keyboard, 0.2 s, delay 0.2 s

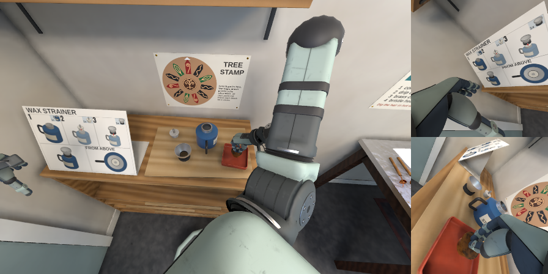R 143 567 362, 0 100 2, -85 -1 52, 1, tips 14 33 104, 17 43 105, 2 49 106, -10 41 102. L -458 362 148, 0 100 0, 69 0 -72, 81, tips 13 10 103, 18 -89 104, 3 -89 105, -11 -90 102. Base. Head -44 52. Camera 660, 0 79 61, 100 0 0

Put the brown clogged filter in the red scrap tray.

R> d1 f9 w1 x1 L> d1
